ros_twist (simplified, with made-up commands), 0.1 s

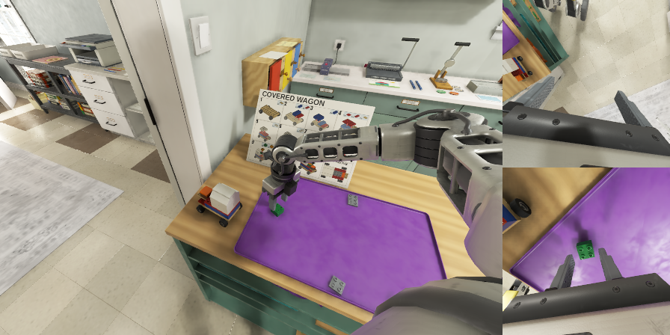R 440 -273 55, 0 0 -100, 29 -96 0, 45. L 359 291 422, 0 0 -100, 0 100 0, 110. Base. Head -24 42. Camera 117 -34 559, 68 -30 -67, -41 -91 0

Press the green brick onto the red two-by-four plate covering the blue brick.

right_twist: {linear: {x: -0.001, y: 0.003, z: -0.003}, angular: {x: 0.00, y: 0.00, z: 0.00}}
right_gripper: {position: 0.045}
left_twist: {linear: {x: 0.000, y: 0.000, z: 0.000}, angular: {x: 0.00, y: 0.00, z: 0.00}}
left_gripper: {position: 0.110}
cmd_vel: {linear: {x: 0.000, y: 0.000}, angular: {z: 0.00}}
head: {pan: 0.00, tilt: 0.00}
